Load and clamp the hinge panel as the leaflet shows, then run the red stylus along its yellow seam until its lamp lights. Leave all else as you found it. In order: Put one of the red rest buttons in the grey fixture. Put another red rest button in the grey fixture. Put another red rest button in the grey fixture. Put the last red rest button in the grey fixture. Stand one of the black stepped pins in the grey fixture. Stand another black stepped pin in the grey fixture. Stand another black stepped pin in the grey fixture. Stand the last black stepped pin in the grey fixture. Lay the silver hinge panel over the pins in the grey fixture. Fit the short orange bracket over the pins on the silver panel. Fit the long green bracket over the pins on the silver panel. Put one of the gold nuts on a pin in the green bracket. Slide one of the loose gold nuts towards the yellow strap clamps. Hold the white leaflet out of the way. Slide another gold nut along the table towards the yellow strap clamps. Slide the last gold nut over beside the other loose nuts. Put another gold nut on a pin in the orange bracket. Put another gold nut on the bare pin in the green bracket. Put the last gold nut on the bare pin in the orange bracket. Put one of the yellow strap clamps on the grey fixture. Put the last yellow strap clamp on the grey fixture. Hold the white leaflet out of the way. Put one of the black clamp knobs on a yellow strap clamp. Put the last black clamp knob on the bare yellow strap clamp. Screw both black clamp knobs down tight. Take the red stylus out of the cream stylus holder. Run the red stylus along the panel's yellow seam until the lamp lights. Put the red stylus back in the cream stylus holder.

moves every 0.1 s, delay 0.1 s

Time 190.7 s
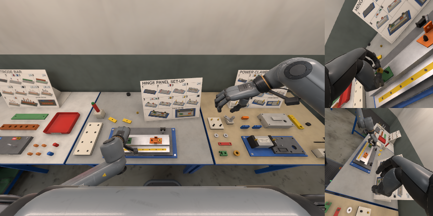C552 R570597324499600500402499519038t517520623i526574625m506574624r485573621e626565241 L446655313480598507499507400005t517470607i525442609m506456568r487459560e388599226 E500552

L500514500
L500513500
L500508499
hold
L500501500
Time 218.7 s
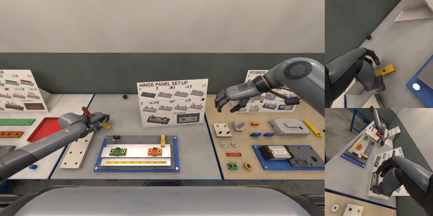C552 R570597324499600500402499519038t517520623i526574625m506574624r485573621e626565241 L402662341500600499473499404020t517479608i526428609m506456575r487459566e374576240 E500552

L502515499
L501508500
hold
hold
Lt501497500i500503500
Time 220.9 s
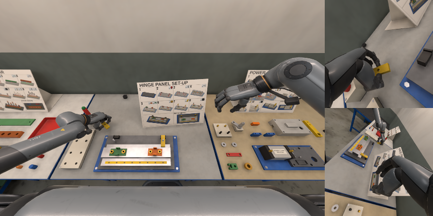C552 R570597324499600500402499519038t517520623i526574625m506574624r485573621e626565241 L408654336499600500455500411009t516472608i525438609m506456568r487459560e371563240 E500552

L523475479499521500500t503490496m500500497r500499498
L526483476499521499500
L525492477499522499500
L522497481500523500500m500499499r500499499
L521500482500523500500
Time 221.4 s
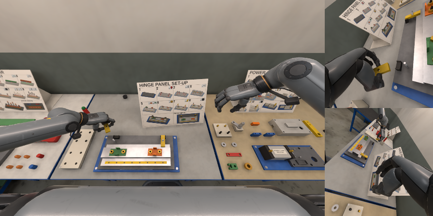C552 R570597324499600500402499519038t517520623i526574625m506574624r485573621e626565241 L420643324499600500424499435009t517472607i525438609m506456564r487458557e371543244 E500552

L521501482499522499500
L522503481499521499500
L521505482499519500500
L516506485500515500500
L511505491500511500500
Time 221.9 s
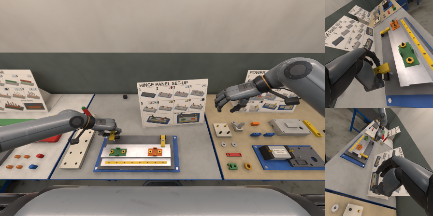C552 R570597324499600500402499519038t517520623i526574625m506574624r485573621e626565241 L431644314499600500405499470009t517472607i525438609m506455564r486457556e371548244 E500552

L506503495
hold
hold
hold
L494502497500500499500
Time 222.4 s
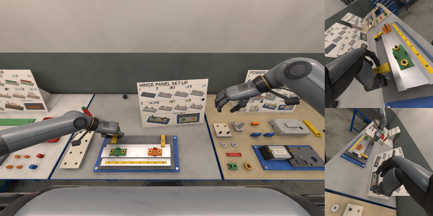C552 R570597324499600500402499519038t517520623i526574625m506574624r485573621e626565241 L434645312499600500402499479009t517472607i525438609m506455564r486457556e371551245 E500552

L489504495
L489506496
L493507497
L497508498
L499507500
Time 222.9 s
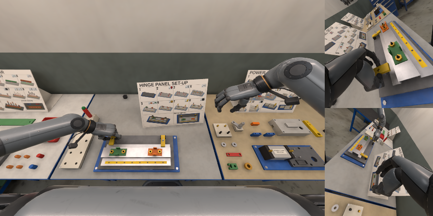C552 R570597324499600500402499519038t517520623i526574625m506574624r485573621e626565241 L430649310500600500402500479009t517472607i525438609m506455564r486457556e371550244 E500552

L500505500
hold
hold
hold
L500505500
L500510500
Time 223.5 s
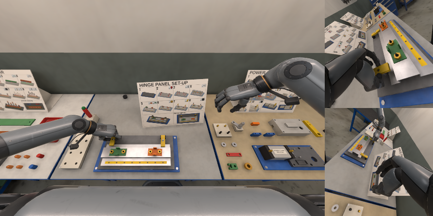C552 R570597324499600500402499519038t517520623i526574625m506574624r485573621e626565241 L430650310500600500402500479009t517472607i525438609m506455564r486457556e371553244 E500552

L500513500
L500511500
L500507499
hold
hold
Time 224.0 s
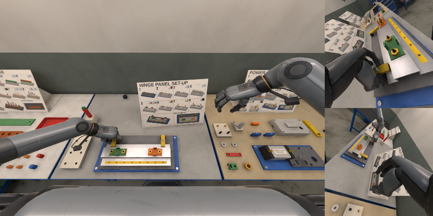C552 R570597324499600500402499519038t517520623i526574625m506574624r485573621e626565241 L430656310500600500402500479009t517472607i525438609m506455564r486457556e371558244 E500552

hold
Lt501495499i499506497
L499499500t500500499i500501500
Lt500501500i500499500
Lt500502500i500498500
Lt500503500
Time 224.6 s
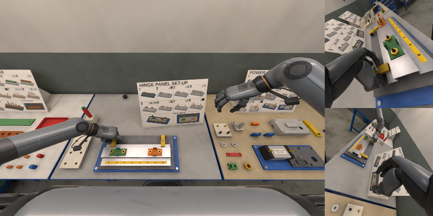C552 R570597324499600500402499519038t517520623i526574625m506574624r485573621e626565241 L430656310500600500402500479010t517472607i525436610m506455564r486457556e371558244 E500552

L500498500t500503500i500498500
L501491500t501506500i501492499m500501504r500501504
L501483501t501504500i501493499m500500506r500501505
L505475503t500502500i500496500m500500506r500501505
L509471507m500500506r500501505
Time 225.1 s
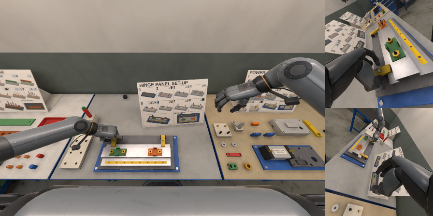C552 R570597324499600500402499519038t517520623i526574625m506574624r485573621e626565241 L430652310500600500402500479020t517479607i526429609m506456567r487458559e371554244 E500552

L515474512500501499500m500500505r500501505
L519481516m500501504r500501504
L518490516
L514497512r500500501
L507500506m500500501r500500501
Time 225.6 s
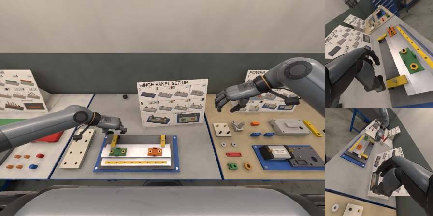C552 R570597324499600500402499519038t517520623i526574625m506574624r485573621e626565241 L438641316501600500402501480019t517479607i526429609m506456574r487460566e371554247 E500552

hold
hold
hold
Lt500502504i500496505m500500504r500500501
Lt500511512i501485513m500498520r500501513
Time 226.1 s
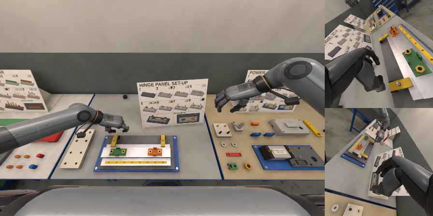C552 R570597324499600500402499519038t517520623i526574625m506574624r485573621e626565241 L440641318501600500402501480019t517479607i526429609m506456575r487460567e371557248 E500552

Lt500524516i502473515m500477541r500492537
Lt500529511i503471508m500445544r497456552
Lt500523503m500446529r495439541
Lm500462508r496448518
Lt500505498m500481499r498473501
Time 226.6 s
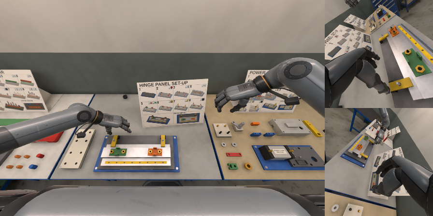C552 R570597324499600500402499519038t517520623i526574625m506574624r485573621e626565241 L440641318501600500402501480088t517508623i529396624m506412625r485425621e371557248 E500552

Lt500502499r499486498
hold
Lm500498500
hold
L502492501500499500500
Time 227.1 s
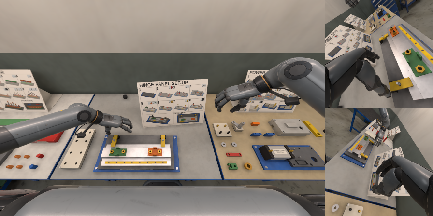C552 R570597324499600500402499519038t517520623i526574625m506574624r485573621e626565241 L440641318501600500402501480096t517512622i529394624m506393624r482393621e371557248 E500552

L504481503499498500500
L507467506499496500500
L509455508499495500500
L511448509499495500500
L511446509498495500500
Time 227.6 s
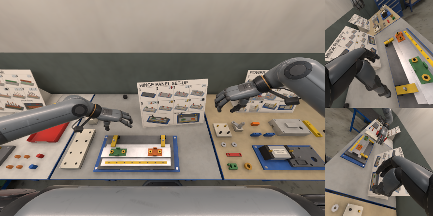C552 R570597324499600500402499519038t517520623i526574625m506574624r485573621e626565241 L442627320501600499403501475096t517513622i529394624m506393624r482393621e371549248 E500552

L511445509498495500500
L511446509499494500500
L513448511499494500500
L517449514498494499500t500498501i500502501m500501500r500501500e501508516
L522459519497491499500t500488502i499509501m500507500r501506500e502520528
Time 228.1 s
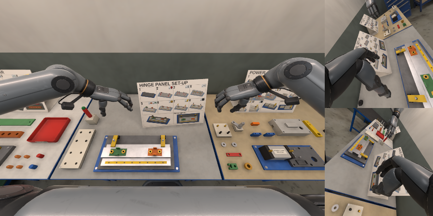C552 R570597324499600500402499519038t517520623i526574625m506574624r485573621e626565241 L449598325500600497406499465096t517513622i529394624m506393624r482393621e372539250 E500552

L525472523497486500500t500487502i499511501m500512500r501512500
L530485526496483501500t500484501i499512500m500513500
L534493528496482502500t500489500i499511500m500513500r501510499
L538497530496482502500t500489500i499511500m500512500r501511500
L539499532497481501500t500488500i499512500m500512500r501511500
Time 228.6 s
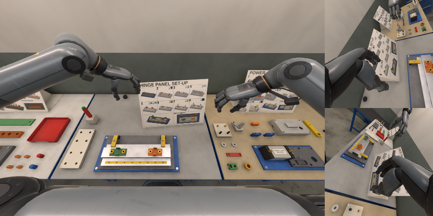C552 R570597324499600500402499519038t517520623i526574625m506574624r485573621e626565241 L463585337500600490418495443071t517495624i528409625m506407624r483405621e377552270 E500552

L539501532497481501500t500488500i499511500m500512500r501512500
L537501532497481502500t500496500i500505500m500510500r501511500
L537501531497481503500t500498500i500505500m500505500r500505500
L536501531497481503500t500498500m500503500r500505500
L536501531497481503500t500498500m500499500
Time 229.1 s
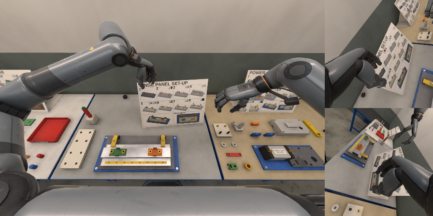C552 R570597324499600500402499519038t517520623i526574625m506574624r485573621e626565241 L484584354501599483443486419044t517484624i526423625m506424624r485422621e395557295 E500552

L536502531497481503500t501491499i500506499m500503500
L535504529496481503500t500498500i500502500m500501500
L532507528496482503500t500501500i500499500
L531512527497483503500e546493517
L531518528498485503500t500502500
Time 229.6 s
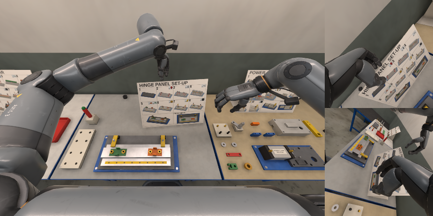C552 R570597324499600500402499519038t517520623i526574625m506574624r485573621e626565241 L503586369502597475475477406037t517479624i526427625m506425624r485425621e420555310 E500552

L526520524498488503500
L518520517499491502500
L509514509500495500500
L502507503
hold
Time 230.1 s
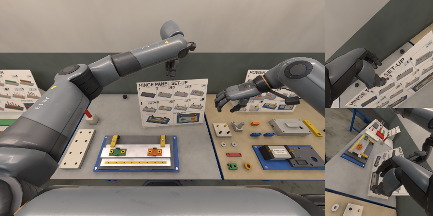C552 R570597323499600500402499519038t517520623i526574625m506574624r485573621e625565241 L515594379502596472495472404040t517481624i526425625m506425624r485425621e439554314 E500552

L498501500500500500500
hold
hold
L501505499
L501512497
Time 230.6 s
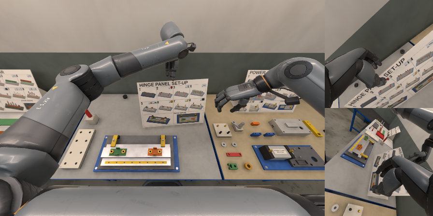C552 R570597324499600500402499519038t517520623i526574625m506574624r485573621e626565241 L515594380503596472495472404040t517481624i526425625m506425624r485425621e440554314 E500552

L501518495
L501520494
L501519494
L500517495
L500511497
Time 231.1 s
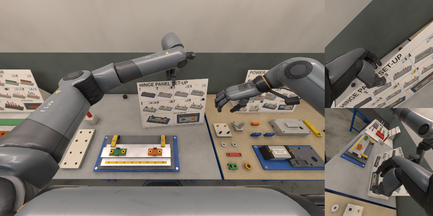C552 R570597324499600500402499519038t517520623i526574625m506574624r485573621e626565241 L515603377503596472495472404040t517481624i526425625m506425624r485425621e438559314 E500552

hold
hold
Lt500499500i500501500r500501500
Lt500495500i500505500m500505500r500505500
hold
Lt500495500i500505500r500505500
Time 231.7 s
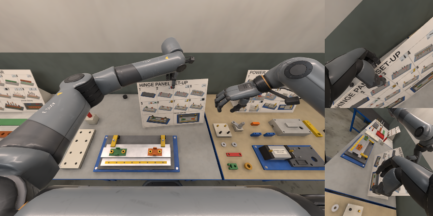C552 R570597324499600500402499519038t517520623i526574625m506574624r485573621e626565241 L515606376503596472495472404037t517480624i526426625m506426624r485426621e438560314 E500552

Lt500496500i500505500m500505500r500505500
Lt500496500i500505500r500505500
Lt500496500i500505500m500505500r500505500
Lt500496500i499505500m500505500r500505500
Lt500496500i500505500m500505500r500505500
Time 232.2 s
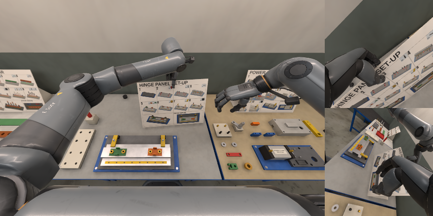C552 R570597324499600500402499519038t517520623i526574625m506574624r485573621e626565241 L515606376503596472495472404023t517473624i525434625m506434624r486434621e438560314 E500552

Lt500495500i499505500m500505500r500505500
Lt500495500i499506500m500505500r500506500
Lt500495500i499506500m500505500r500506500
Lt500495500i499506500m500505500r501506500
Lt500495500i499506500m500505500r501506500
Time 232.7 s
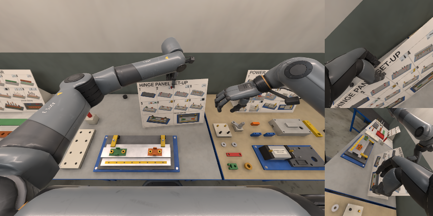C552 R570597324499600500402499519038t517520623i526574625m506574624r485573621e626565241 L515606376503596472495472404008t517467624i524442625m506441625r486442621e438560314 E500552

Lt500499500m500505500
Lt500498499i500502499m500500499r500504500
Lt501486495i499508496m500502498r500504500
Lt503474489i499514493m500505497
Lt504468485i499518491m500507496
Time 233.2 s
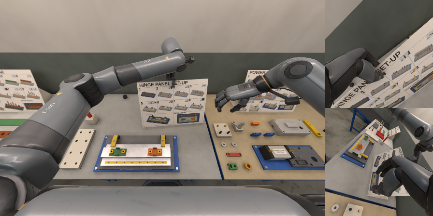C552 R570597324499600500402499519038t517520623i526574625m506574624r485573621e626565241 L515606376503596472496472404001t517464624i524447625m506446624r487449622e438560314 E500552

Lt504471486i498519491m500506497r500506497
Lm500506497r501507497
hold
Lr501507497
Lr500506497
L501497493
L501493484
L502489476e490496500
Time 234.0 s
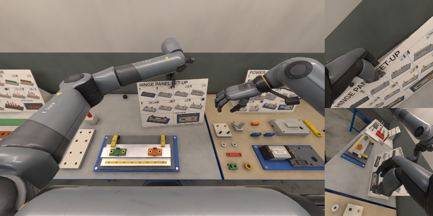C552 R570597323499600500402499519038t517520623i526574625m506574624r485573621e626565241 L516606375503596472495472404000t517461623i524447625m506447623r487450622e437560313 E500552

L502488472e488495499
L502484474499500501500
L501479480
L492477488
L477480495
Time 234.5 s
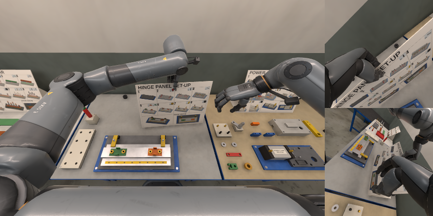C552 R570597324499600500402499519038t517520623i526574625m506574624r485573621e626565241 L517598363502596472496472404000t517461623i524447625m506448623r487451621e432558313 E500552

L463486499
L454493500
L450498500
L451499500e460499482
L453499500r500506497e463497481
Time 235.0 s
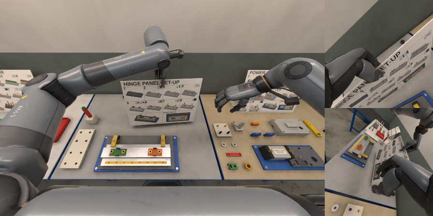C552 R570597323499600500402499519038t517520623i526574625m506574624r485573621e626565241 L497593362502596472496472404000t517461623i524447625m506448623r487451621e416558308 E500552

L454499500e466497480
L460499499
L469498500
L482499500
hold
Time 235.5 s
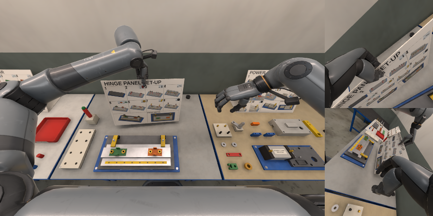C552 R570597324499600500402499519038t517520623i526574625m506574624r485573621e626565241 L475593362502596472496472404000t517461623i524447625m506448623r487452621e400557299 E500552

L500499500
hold
hold
Rt500499501i500502501m500500501
Rt500491502i501511502m500506502r500495498
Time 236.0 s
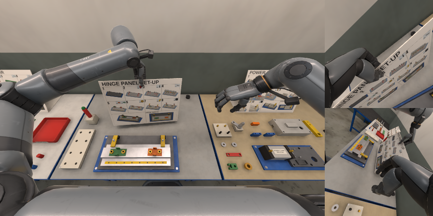C552 R570597323499600500402499519038t517520623i526574625m506574624r485573621e626565241 L473593362502596472496472404000t517461623i524447625m506448623r487452621e398557298 E500552

Rt500480501i502522501m500517502r502480485
Rt500473498i502524499m500527500r502469466
Rt500476497i502521497m500526499r501473453
Rm500517498r500487462
hold
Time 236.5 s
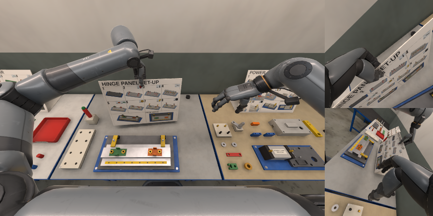C552 R570597323499600500402499519089t517494623i528600625m506599626r487543588e626565241 L473593362502596472496472404000t517461623i524447625m506448623r487452621e399557298 E500552

Rr500500493
Rr500500497
R499500507501500500500t500504501i500496501m500495500
R496500518503501499500t500505501i499495501
R493500531505502498500t500510501i499490501m500490500
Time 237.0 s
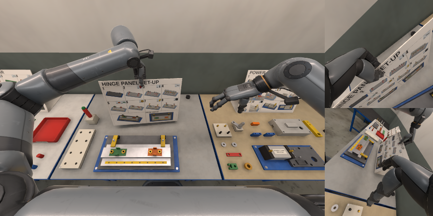C552 R570597325499600501402499519096t517488622i529605624m506606625r487540567e626565242 L473593362502596472496472404000t517461623i524447625m506448623r487452621e399557298 E500552

R490500543507503498500t500512501i499488500m500488500
R488500550509504498500t500514500i499488500m500488500
R488500552510504497500t500513500i499489500m500488500
R488499552510504497500t500502500i500499500m500499500
R487499552509503497500t500511500i499493500m500493500r500501499
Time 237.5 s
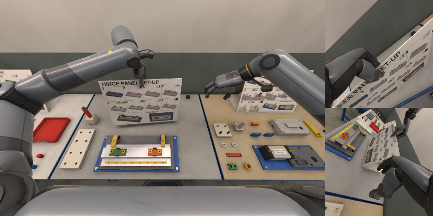C552 R566598347504599512403501524066t517506623i527588625m506589625r487540566e623567259 L473593362502596472496472404000t517461623i524447625m506448623r487452621e399556298 E500552

R487502552508503498500t500504500i500498500m500497500r500501500
R488505552508503499500i500496500m500495500 Lt504473487i498520490
R489516547507502499500t500506500i500497500m500496500
R491530540507502498500t501517498i499491499m500492498r500500498
R493541532506502499500t500503500i500498500m500498500r500499500
